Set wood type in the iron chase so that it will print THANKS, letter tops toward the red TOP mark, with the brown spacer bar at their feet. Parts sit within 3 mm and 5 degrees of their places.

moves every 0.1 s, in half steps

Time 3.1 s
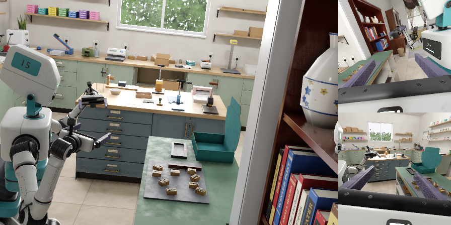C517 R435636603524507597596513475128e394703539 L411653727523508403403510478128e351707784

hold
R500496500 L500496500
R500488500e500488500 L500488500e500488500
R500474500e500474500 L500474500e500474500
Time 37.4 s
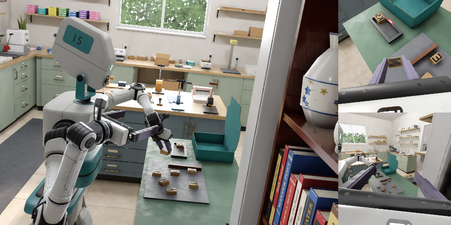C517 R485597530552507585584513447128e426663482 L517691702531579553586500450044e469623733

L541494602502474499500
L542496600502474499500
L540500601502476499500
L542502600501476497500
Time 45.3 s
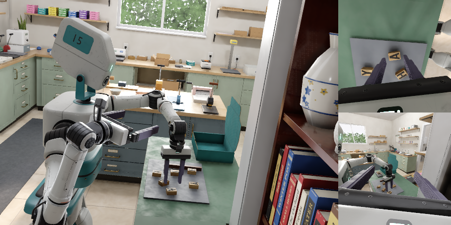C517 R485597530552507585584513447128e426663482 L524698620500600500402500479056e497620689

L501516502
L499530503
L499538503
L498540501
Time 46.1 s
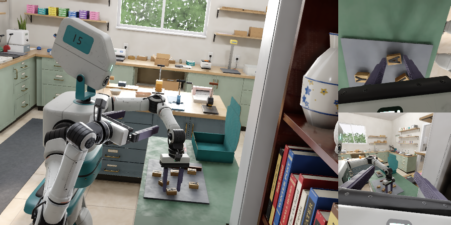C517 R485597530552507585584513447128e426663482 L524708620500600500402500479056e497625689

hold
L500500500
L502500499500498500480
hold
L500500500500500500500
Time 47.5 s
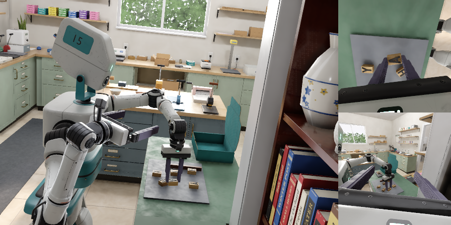C517 R485597530552507585584513447128e426663482 L525696625501600500402500480044e495618694

L514462616501506502500
L515480626500506500500
L515490628500506500500
L515496628501506502500
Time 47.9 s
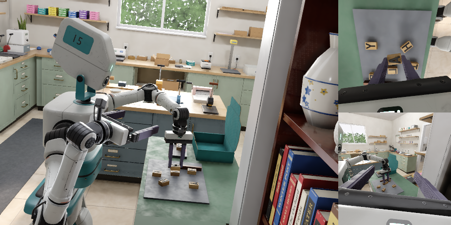C517 R485597530552507585584513447128e426663482 L528690651501600499401500485044e485618714

L514500631503508501500e447506570
L516502630502508499500e447504561
L515500628502506499500
L515500628503506501500
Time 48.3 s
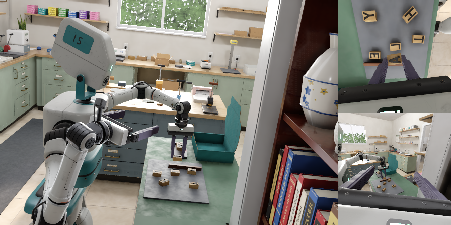C517 R485597530552507585584513447128e426663482 L531690676500600499401500490044e473619728

L516500630503506501500
L516500630500506500500
L516500630500508500500
L515502628502508499500
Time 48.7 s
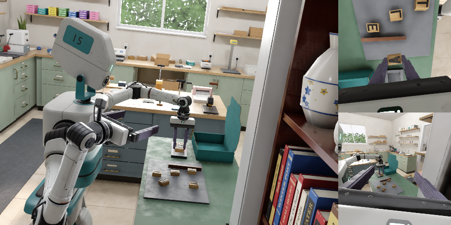C517 R485597530552507585584513447128e426663482 L534690708500600499400500496044e464622736

L515506628502506499500e481500511
L515512628502506499500
L516520621502506499500
L514534607504506498500
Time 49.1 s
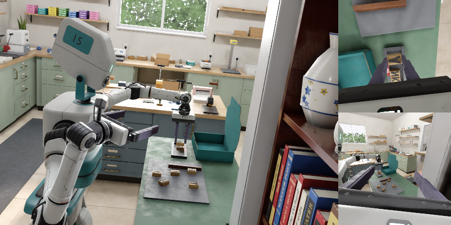C517 R485597530552507585584513447128e426663482 L537693736499600498400499500044e463624737

L512544581504506498500
L508542545
L504532518
L504516503
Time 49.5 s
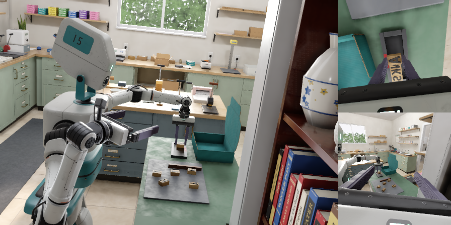C517 R485597530552507585584513447128e426663482 L539701748500600500400500503044e465627736

hold
L501500497
hold
L500502500
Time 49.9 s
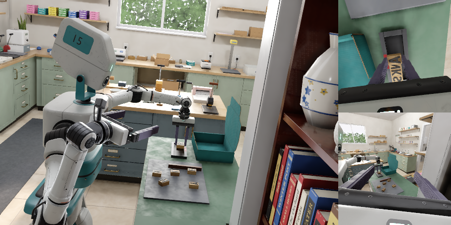C517 R485597530552507585584513447128e426663482 L539702747500600500400500503044e465627736

L500506500498500501500
L500508500
L500510500
L500510500
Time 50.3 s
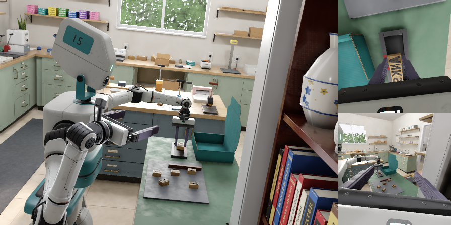C517 R485597530552507585584513447128e426663482 L539704748500600499400500503044e466628735

L500510500
L500510500
L500510500
L500510500
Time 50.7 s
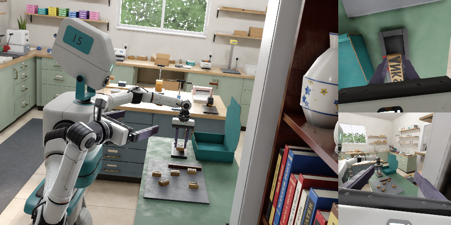C517 R485597530552507585584513447128e426663482 L539706748500600499400500503044e466629735

L499510498
L500510500
L502508504
L504506503
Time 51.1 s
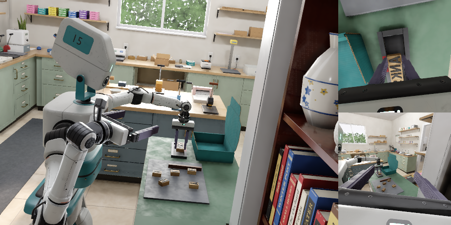C517 R485597530552507585584513447128e426663482 L539708748500600499400500503044e466630735

L504504503
L504504503
L501506502
hold
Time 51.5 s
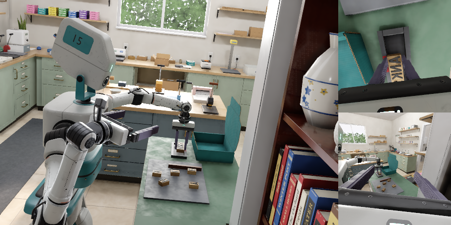C517 R485597530552507585584513447128e426663482 L540709748500600499400500503044e467630734

hold
L500502500500500500512
hold
hold
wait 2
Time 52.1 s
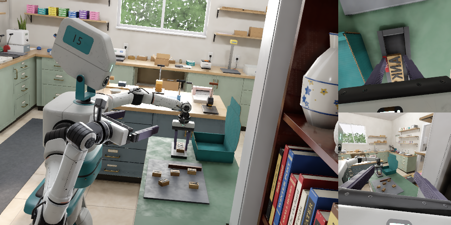C517 R485597530552507585584513447128e426663482 L540709748500600499400500503056e467630734

hold
hold
L500488500
L502472499497500499500
L498452487496496500500
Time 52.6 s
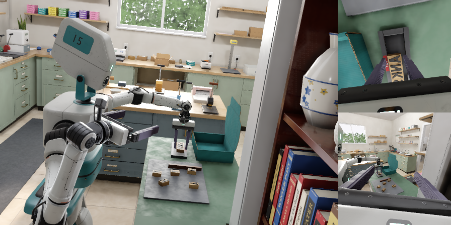C517 R485597530552507585584513447128e426663482 L540707748500600499400500503056e467629735

L494434474491490500500
L487434446487484500500
L481446416482482500500
L477464398482480500500e463488520
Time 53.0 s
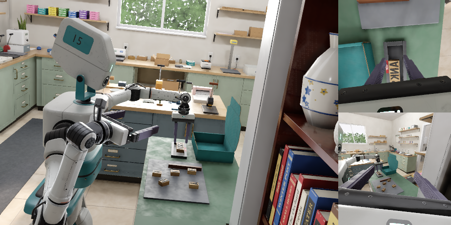C517 R485597530552507585584513447128e426663482 L538695739501600491400501494056e462626738

L476476391481480498500e465490519
L476488387479480499500
L476496387479480499500
L476500387480480496500
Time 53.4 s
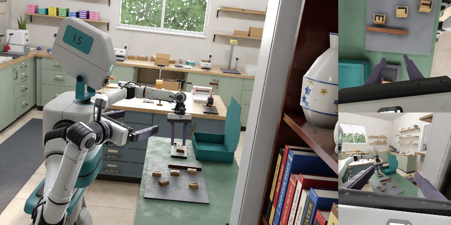C517 R485597530552507585584513447128e426663482 L532690713506597477403500477056e455625741

L476502387479478494500
L475500385479478494500
L475500385479480494500
L476502387481480494500
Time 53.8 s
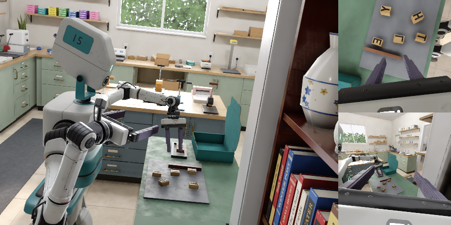C517 R485597530552507585584513447128e426663482 L528690691513594467407501464056e449627744

L477502389481480494500
L475502390481480494500e496500502
L475502390482480491500e505496497
L478504391484482490500
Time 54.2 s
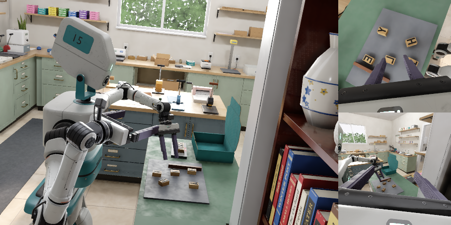C517 R485597530552507585584513447128e426663482 L522690664526587458415500448056e449627744

L478508391484482490500
L478514400485482492500
L480520412488486493500
L486522438490492494500
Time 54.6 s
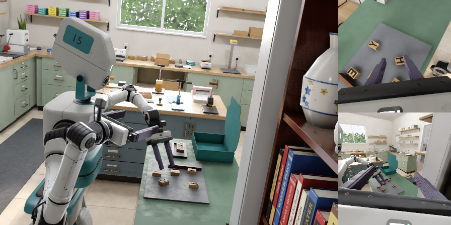C517 R485597530552507585584513447128e426663482 L517693643537581454422500438056e458628740

L491522464494496496500
L497516486
hold
hold
